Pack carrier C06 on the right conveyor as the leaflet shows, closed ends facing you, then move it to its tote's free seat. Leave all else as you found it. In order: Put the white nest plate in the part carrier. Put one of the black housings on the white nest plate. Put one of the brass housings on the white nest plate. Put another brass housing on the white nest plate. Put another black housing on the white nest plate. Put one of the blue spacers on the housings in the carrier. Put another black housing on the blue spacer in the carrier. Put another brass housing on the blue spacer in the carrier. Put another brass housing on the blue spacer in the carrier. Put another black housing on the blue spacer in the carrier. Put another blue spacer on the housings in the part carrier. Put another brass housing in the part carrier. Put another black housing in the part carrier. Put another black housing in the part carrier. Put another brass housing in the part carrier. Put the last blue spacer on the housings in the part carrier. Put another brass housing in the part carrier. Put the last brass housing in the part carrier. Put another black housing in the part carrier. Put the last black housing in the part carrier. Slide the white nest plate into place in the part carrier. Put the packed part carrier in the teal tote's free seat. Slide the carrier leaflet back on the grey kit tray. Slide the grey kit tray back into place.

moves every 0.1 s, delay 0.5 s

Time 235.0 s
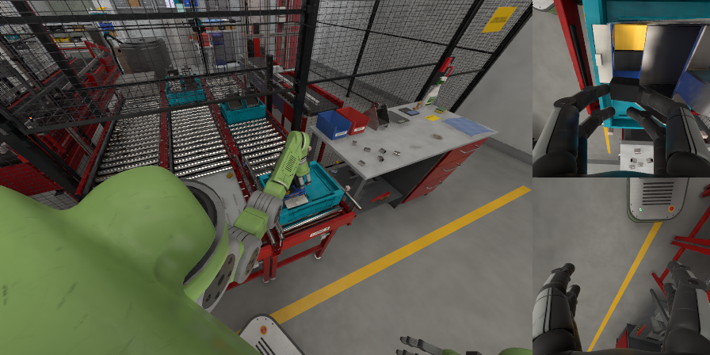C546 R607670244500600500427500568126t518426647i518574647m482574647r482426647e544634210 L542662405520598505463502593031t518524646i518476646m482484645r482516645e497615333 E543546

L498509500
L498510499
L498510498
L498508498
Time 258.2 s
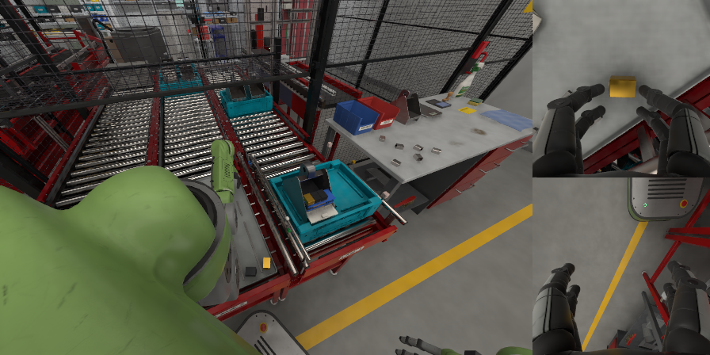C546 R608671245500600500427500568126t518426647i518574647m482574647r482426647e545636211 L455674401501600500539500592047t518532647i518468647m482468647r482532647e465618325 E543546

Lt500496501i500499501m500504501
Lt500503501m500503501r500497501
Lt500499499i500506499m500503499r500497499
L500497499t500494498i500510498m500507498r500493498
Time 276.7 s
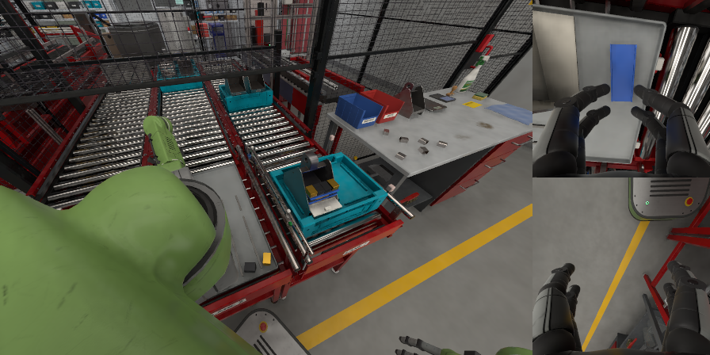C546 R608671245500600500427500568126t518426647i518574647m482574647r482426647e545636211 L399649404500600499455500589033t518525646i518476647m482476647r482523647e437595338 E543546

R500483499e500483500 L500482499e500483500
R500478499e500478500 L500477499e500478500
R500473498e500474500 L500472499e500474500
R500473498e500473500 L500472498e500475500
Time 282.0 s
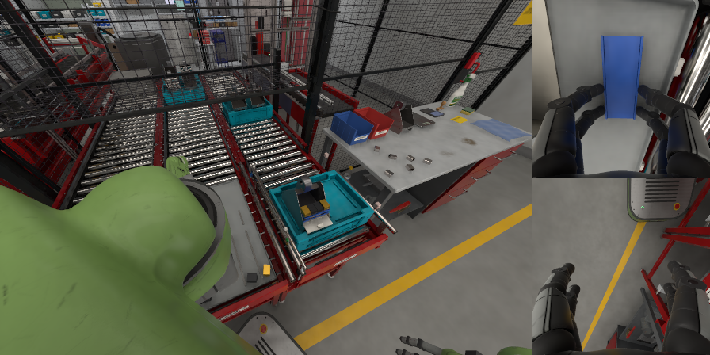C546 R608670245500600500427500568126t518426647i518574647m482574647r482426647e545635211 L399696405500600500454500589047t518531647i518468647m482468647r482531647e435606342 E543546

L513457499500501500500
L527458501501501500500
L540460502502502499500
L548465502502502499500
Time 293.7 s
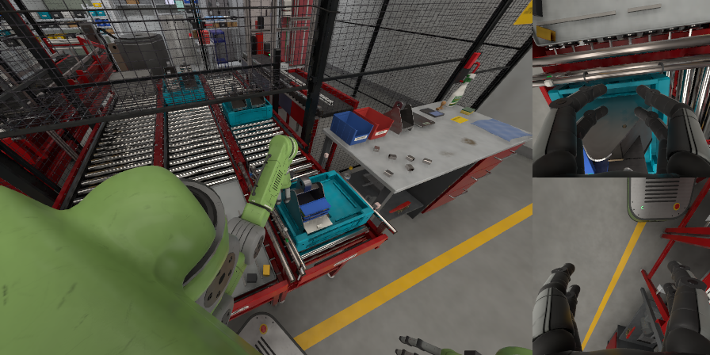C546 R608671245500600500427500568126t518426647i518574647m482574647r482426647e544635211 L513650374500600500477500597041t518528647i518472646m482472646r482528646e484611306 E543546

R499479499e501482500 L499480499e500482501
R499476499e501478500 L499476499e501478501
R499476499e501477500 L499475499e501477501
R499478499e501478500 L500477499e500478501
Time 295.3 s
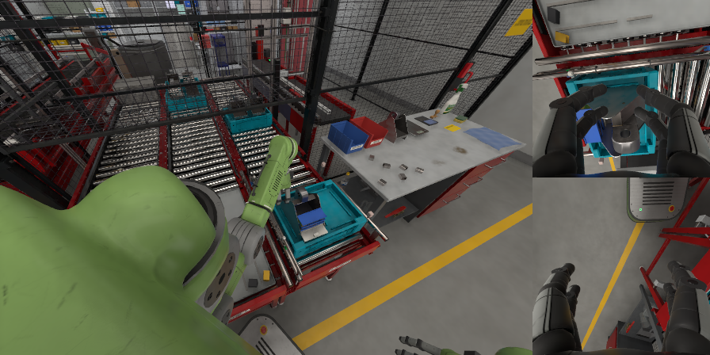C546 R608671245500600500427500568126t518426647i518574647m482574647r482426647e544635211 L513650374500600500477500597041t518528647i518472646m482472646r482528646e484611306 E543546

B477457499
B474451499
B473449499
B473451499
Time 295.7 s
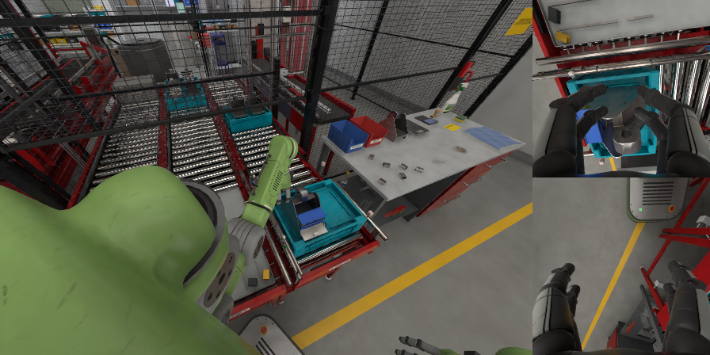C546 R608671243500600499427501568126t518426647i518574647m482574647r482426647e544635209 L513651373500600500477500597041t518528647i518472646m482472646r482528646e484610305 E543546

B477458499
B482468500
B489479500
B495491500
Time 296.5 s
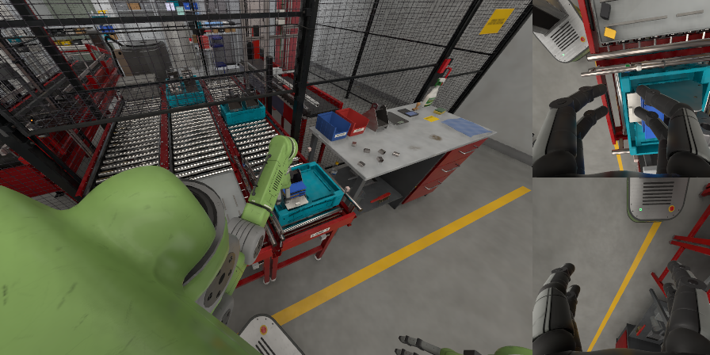C545 R607671246500600500427499568126t518426647i518574647m482574647r482426647e543635215 L513650375500600501477499597041t518528647i518472646m482472646r482528646e482611310 E543546

hold
L491506496500501498500
L481518498499503497500
L472528500497504495500
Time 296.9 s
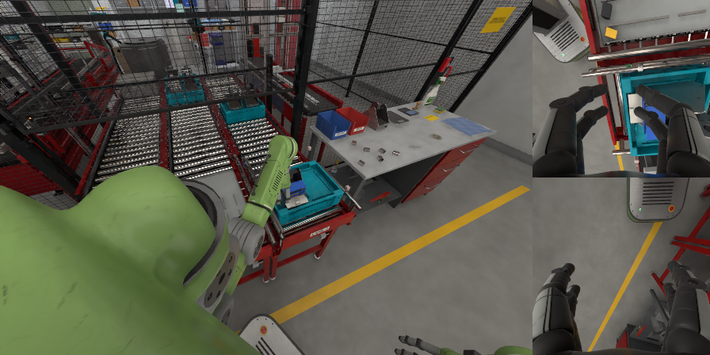C546 R608671245500600500427500568126t518426647i518574647m482574647r482426647e544635210 L513651374500600500477500597041t518528647i518472646m482472646r482528646e484611306 E543546

L466533501497504494500
L464536499498504495500
L465537495498503497500
L467538491
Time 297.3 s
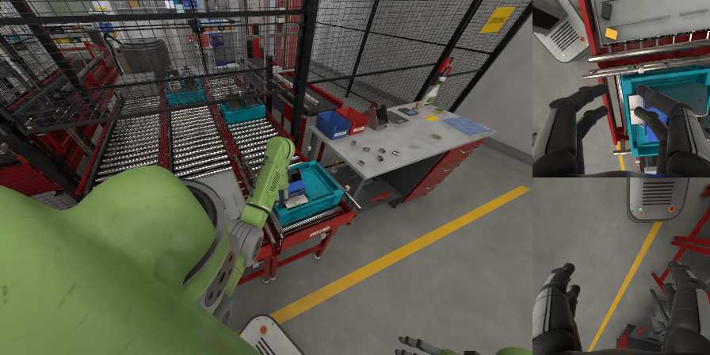C545 R607671245500600500427500568126t518426647i518574647m482574647r482426647e543635211 L510653374502600500478501598041t518528647i518472646m482472646r482528646e482612306 E543546

L470538488499500499500
L474538485500500500500
L480538482502501500500
L492536478504502499500
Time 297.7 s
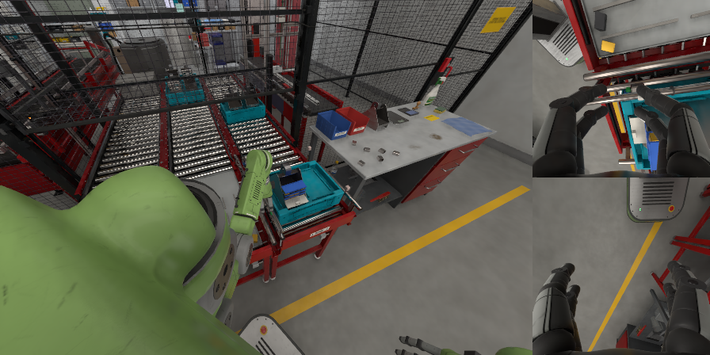C546 R608671245500600500427500568126t518426647i518574647m482574647r482426647e544635210 L497668373509599495484506599041t518528647i518472646m482472646r482528646e477619302 E543546

L504530477505503497500
L512523477505504496500
R500500499 L515518480505504496500
L511514487503503497500
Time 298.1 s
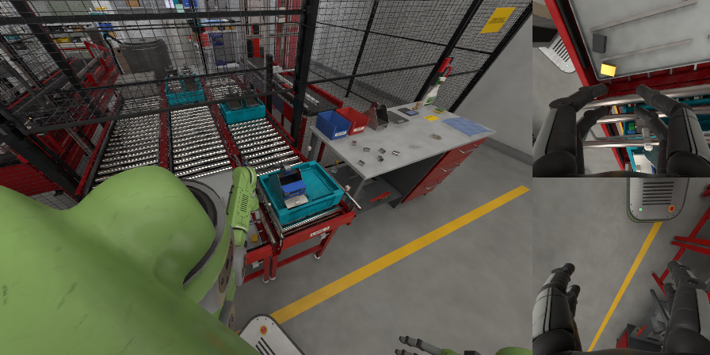C545 R608671245500600500427500568126t518426647i518574647m482574647r482426647e544635211 L484685368510599494485508599041t518529647i518472646m482472646r482528646e473627297 E543546

L505509494
L502505498501501499500
L500502499
hold
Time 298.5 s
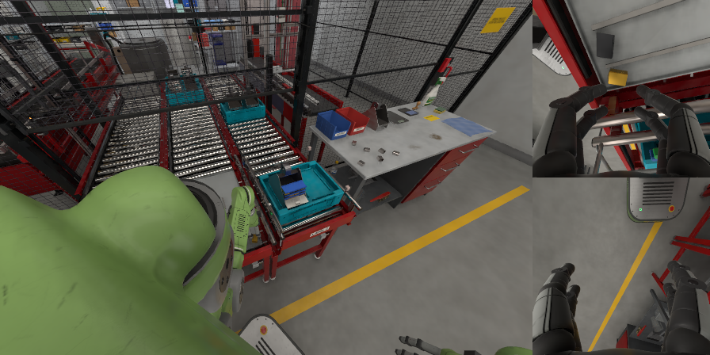C545 R608671245500600500427500568126t518426647i518574647m482574647r482426647e544635211 L487698359515599500491502600041t518529647i518472646m482472646r482528646e472633284 E543546

hold
hold
L498503501499504494500
L496507503499507489500
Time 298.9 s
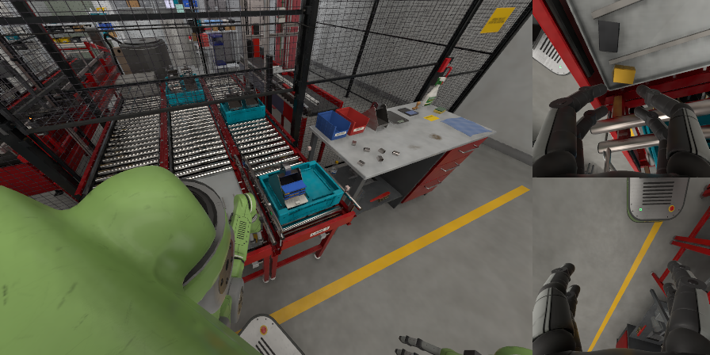C545 R608671245500600500427500568126t518426647i518574647m482574647r482426647e544635211 L489701357517599502493500600041t518529647i518472646m482472646r482528646e472635280 E543546

L496510502500505492500
L498511501
L499515499
L500517499
L500514499
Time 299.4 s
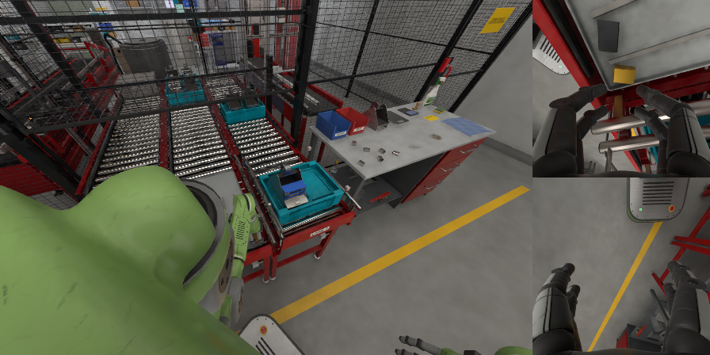C545 R608671245500600500427500568126t518426647i518574647m482574647r482426647e544635211 L489702357521598501496500600041t518529647i518472646m482472646r482528646e472635280 E543546

L500509499
hold
hold
hold
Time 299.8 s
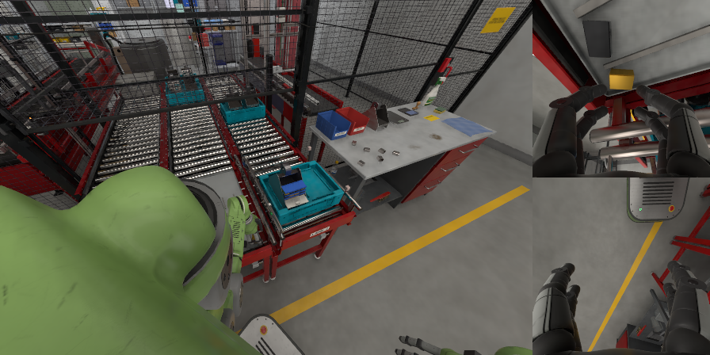C546 R608671245500600500427500568126t518426647i518574647m482574647r482426647e544635211 L488708358528596499500501600041t518529647i518472646m482472646r482528646e472637282 E543546

Lt500497500i500502500m500502500r500498500
Lt500495500i500504500m500504500r500495500
Lt500495500
Lt500501500i500499500m500504500r500495500
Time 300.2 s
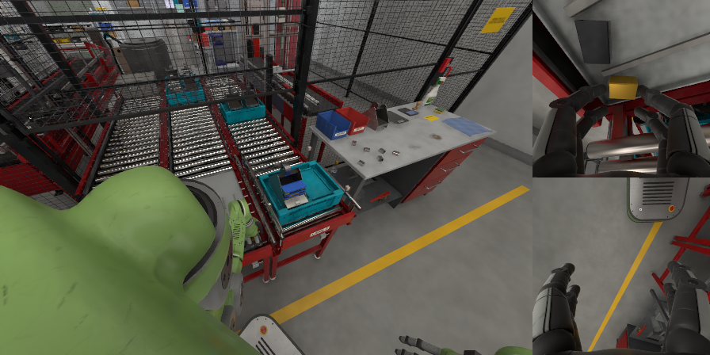C545 R608671245500600500427500568126t518426647i518574647m482574647r482426647e544635211 L488712357528596499500501600041t518529647i518472646m482472646r482528646e471638282 E543546

Lt500498500i500502500m500501500r500499500
Lt500495498i500508498m500506498r500495498
L499499500
L499491500t500494499m500505499r500495499
L499481500
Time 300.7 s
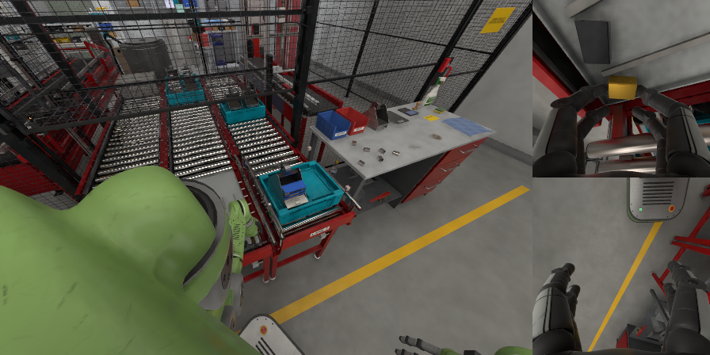C545 R608671245500600500427500568126t518426647i518574647m482574647r482426647e544635211 L488712358528596499500500600037t518526647i518473647m482475646r482524646e471638282 E543546

L498475502500499500500i500506499
L495472507499498499500t500496499m500501500
L491468514498496499500r500499500e499489515
L488463520498495499500
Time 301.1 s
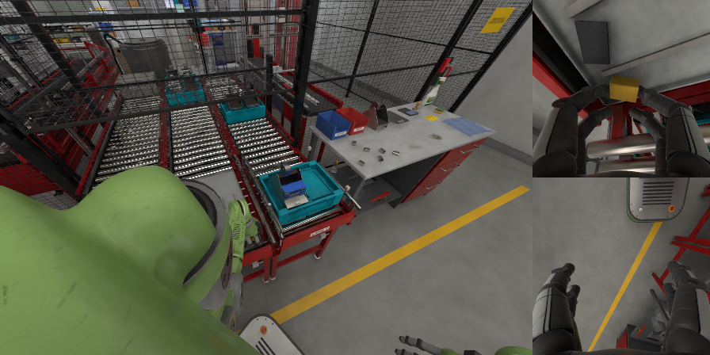C545 R608671245500600500427500568126t518426647i518574647m482574647r482426647e544635211 L488712358528596499500501600032t518524646i518475646m482480645r482520645e471638282 E543546

L492460523498494499500
L499459526498493499500
L511462526498493499500
L521465524498493499500
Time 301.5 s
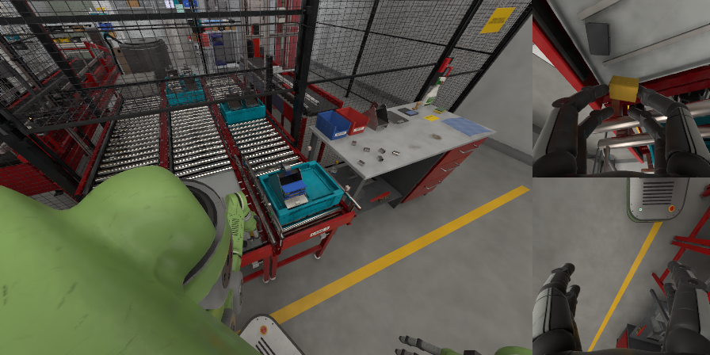C545 R608671245500600500427500568126t518426647i518574647m482574647r482426647e544635211 L487701360528596500498501600032t518523646i518475646m482482645r482518645e471636283 E543546

L528468523499493499500
L532472522499493499500
L534474521499493499500
L535475521500494499500
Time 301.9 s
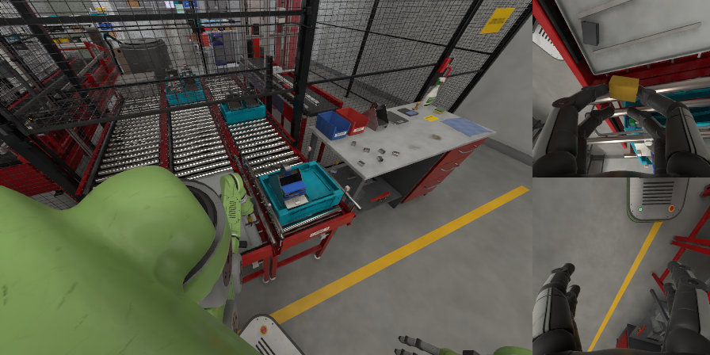C545 R608672245500600500427500568126t518426647i518574647m482574647r482426647e544636211 L485684371530596500488504599032t518523646i518475646m482482645r482517645e471631293 E543546

L536476522500494498500
L536477522500494498500
L536480522501494499500
L535483521501494499500
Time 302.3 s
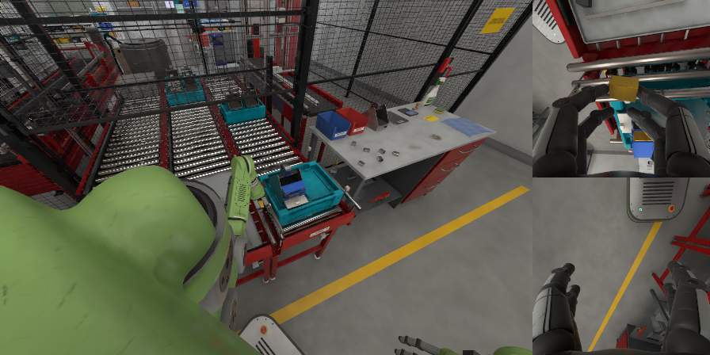C545 R608672245500600500427500568126t518426647i518574647m482574647r482426647e544636211 L498671382530595501477506597032t518523646i518475646m482482645r482517645e473627304 E543546

L531486518501495499500
L525490515502496499500
L516495510
L509499505501498499500
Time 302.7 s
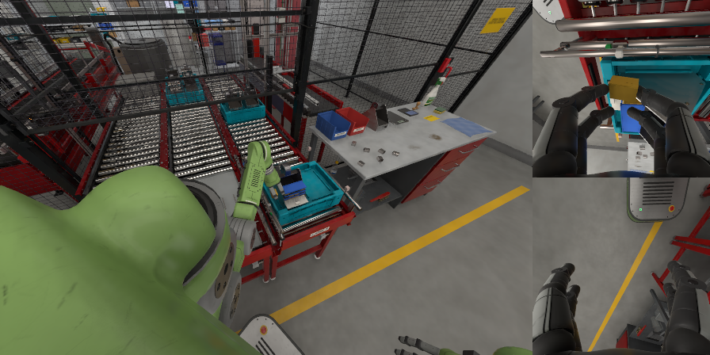C546 R608672245500600500427500568126t518426647i518574647m482574647r482426647e544636211 L512662390532595503469508595032t518523646i518475646m482482645r482517645e478622315 E543546

hold
L500499499
L500499499
hold
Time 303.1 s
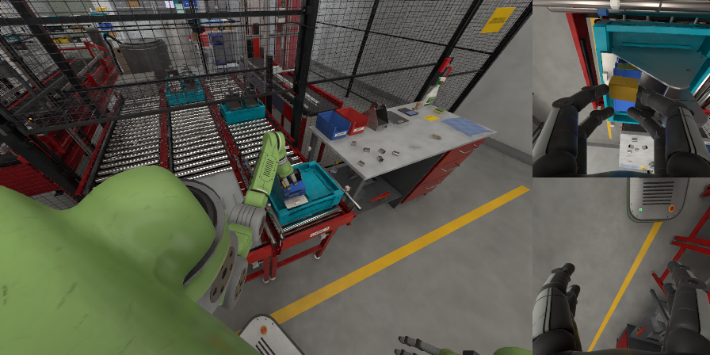C546 R608672245500600500427500568126t518426647i518574647m482574647r482426647e544636210 L526656399532595506462507592032t518523646i518475646m482482645r482517645e485618324 E543546

hold
hold
L499503498502502497500
L498506498503503495500
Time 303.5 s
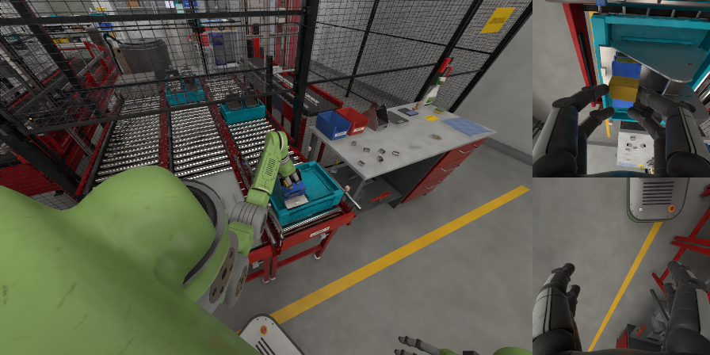C546 R608672245500600500427500568126t518426647i518574647m482574647r482426647e544636210 L529656401532594507461507592032t518523646i518475646m482482645r482517645e486617325 E543546

L498509498
L499509499
L499510498
L498508498
L498505498
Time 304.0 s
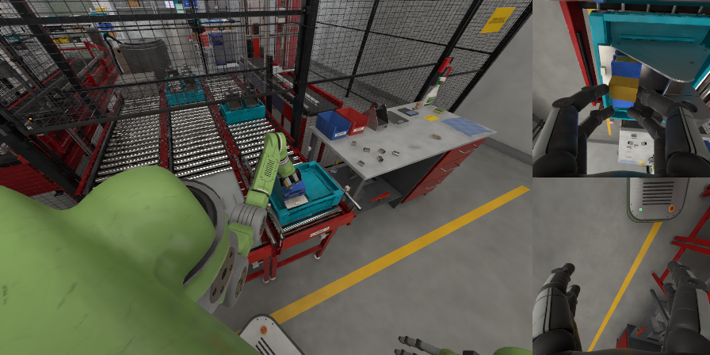C546 R608672245500600500427500568126t518426647i518574647m482574647r482426647e544636210 L529657401534594508462506592032t518523646i518475646m482482645r482517645e485618324 E543546

L498502498
L498501499
Lt500498500i500506499
Lt500499500i500502500
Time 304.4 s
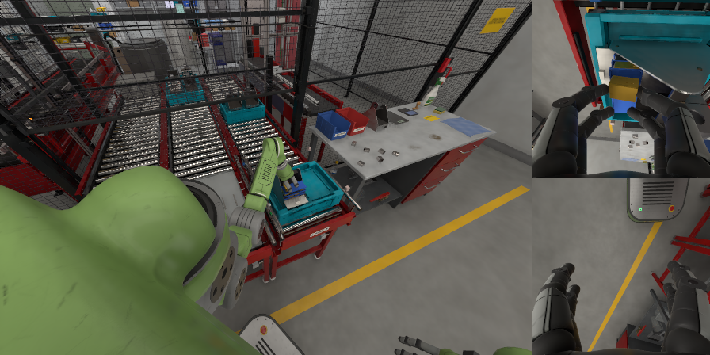C546 R608672245500600500427500568126t518426647i518574647m482574647r482426647e544636210 L528662401537593509463506593032t518523646i518475646m482482645r482517645e485621323 E543546

Lt500501500i500499500m500499500r500501500
Lt500501500i500498500m500498500r500502500
Lt500502500i500498500m500497500r500503500
Lt500503500i500497500m500497500r500503500
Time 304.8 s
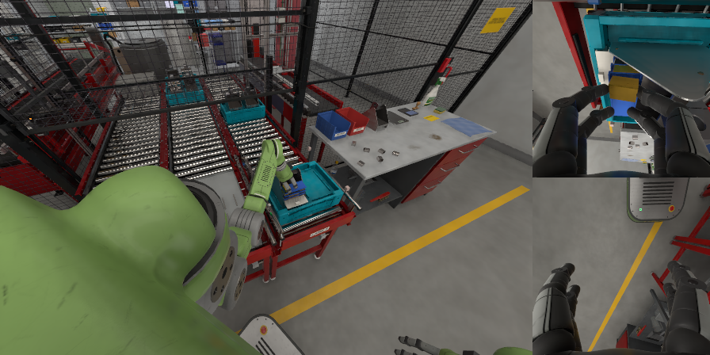C546 R608672245500600500427500568126t518426647i518574647m482574647r482426647e544636211 L528663401537593509463506593031t518522646i518475646m482482645r482517645e484622323 E543546

Lt500506500i500495500m500492501r500508501
Lt500507500i500494500m500490501r500511501
Li500497500m500490501r500510501
Lr500507501
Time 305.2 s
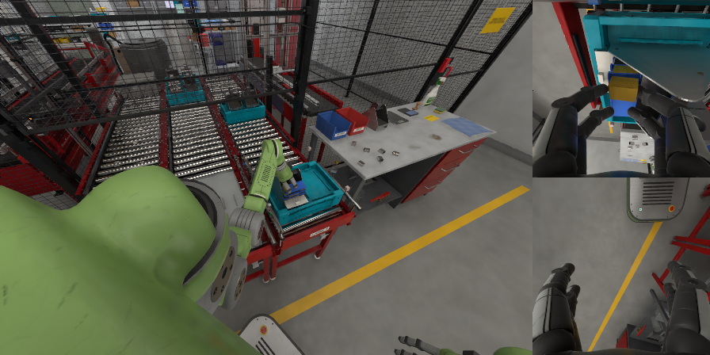C546 R608672245500600500427500568126t518426647i518574647m482574647r482426647e544636210 L528663401537593509463506593035t518524647i518473647m482481645r482518645e484622323 E543546

hold
hold
L500498498r500501500
L500491498m500499501
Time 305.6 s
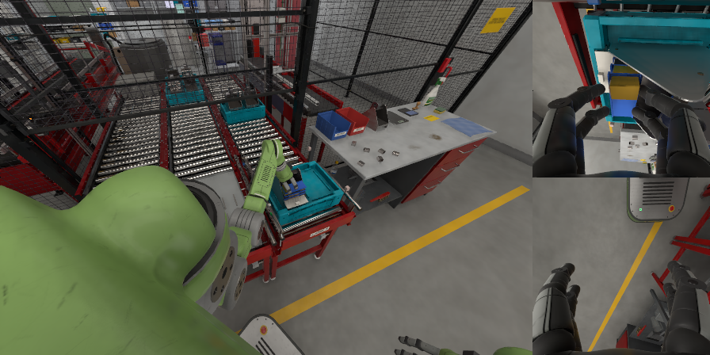C546 R608672245500600500427500568126t518426647i518574647m482574647r482426647e544636210 L528663401537593509463506593046t518530647i518469647m482473646r482526646e484622323 E543546

L500483499
L497481499499498500500
L493483498498495500500
L482486495496488501500
L471488493493481501500t500497500i500503500m500503500r500497500
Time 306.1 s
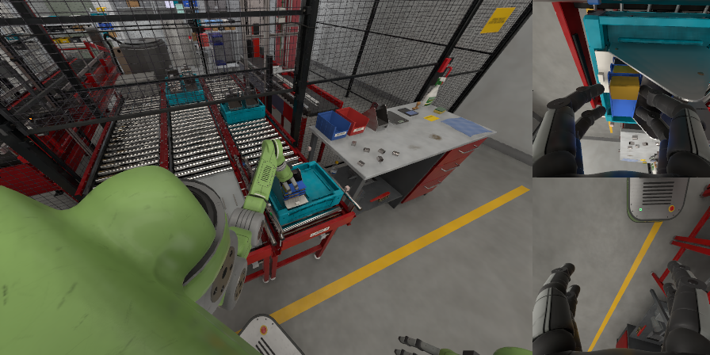C546 R608672245500600500427500568126t518426647i518574647m482574647r482426647e544636210 L528663400537593509463506593048t518532647i518468647m482469646r482531647e484622322 E543546

L462489491490476501500t500495500i500505500m500506500r500495500
L456489490489473500500t500495500i500505500
L450489490489472499500t500495500i500505500m500506500r500495500
L445489489489473499500t500495500i500505500m500505500r500495500
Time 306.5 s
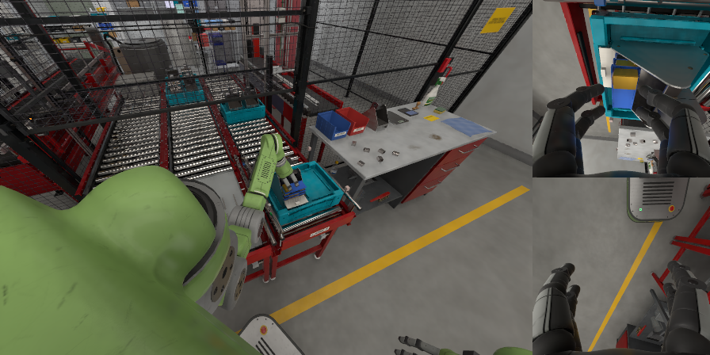C546 R608672245500600500427500568126t518426647i518574647m482574647r482426647e544636210 L526656400536593509460507591048t518532647i518468647m482468647r482532647e484619323 E543546

L442490489490476498500t500498499i500503499m500503499r500497499
L441492490492480497500t500495499i500507498m500508498r500493498
L440493490494484498500t500499500i500501500m500502500r500499500
L440494489495488498500t500496499i500505499m500506498r500495499
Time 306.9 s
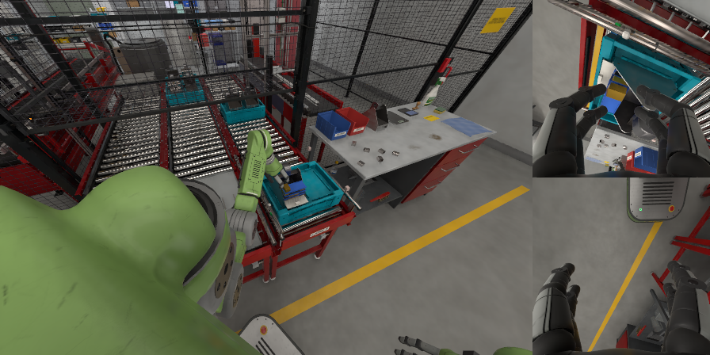C546 R608672245500600500427500568126t518426647i518574647m482574647r482426647e544636210 L511651397533594509431517570040t518528647i518472647m482472647r482528647e478619320 E543546

L440495490496490498500t500501501i500499501m500498501r500501501
L440497490496492499500
L440497490496492499500
L440498489497491498500
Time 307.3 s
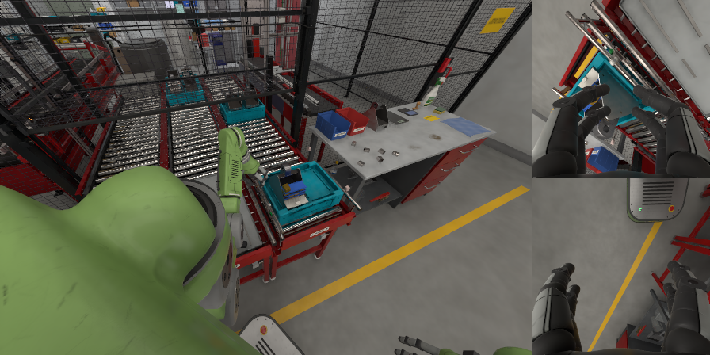C546 R608672245500600500427500568126t518426647i518574647m482574647r482426647e544636211 L486647393533594508412528538031t518524646i518477646m482477646r482523646e469618317 E543546

L440499488497490498500m500499500
L440501488497489498500
L441503487497488497500
L441504486497487496500
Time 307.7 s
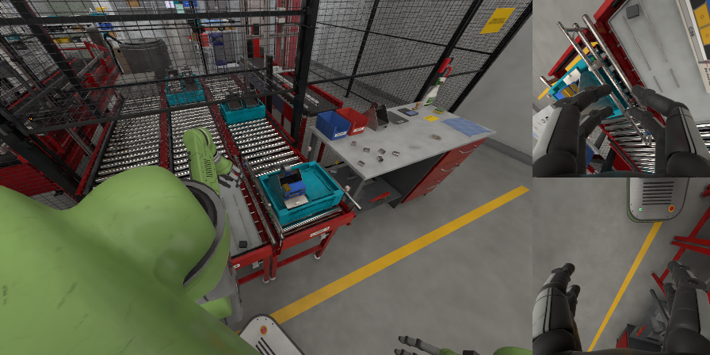C546 R608672245500600500427500568126t518426647i518574647m482574647r482426647e544636211 L460645389535593508408533522028t518522646i518479646m482479646r482521646e460613315 E543546

L442506486497486496500
L443507486497486496500
L448507486498486496500
L454507487498487497500
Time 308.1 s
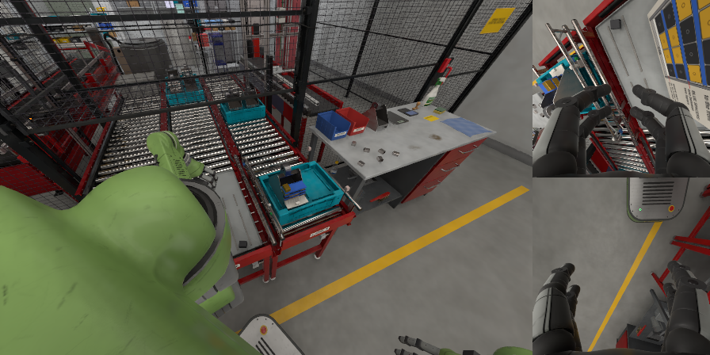C546 R608672245500600500427500568126t518426647i518574647m482574647r482426647e544636211 L437645385538592508408537508029t518523647i518478646m482478647r482522646e449608315 E543546

L462507490499489497500
L471506492499491498500
L485507496
L496507499500498500500
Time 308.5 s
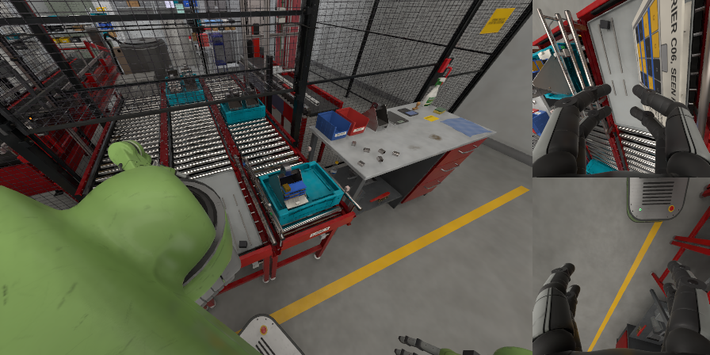C546 R608672245500600500427500568126t518426647i518574647m482574647r482426647e545636211 L411647380543590512411544487029t518523647i518478646m482478647r482522646e434605317 E543546

hold
L501500500
L501500499
hold
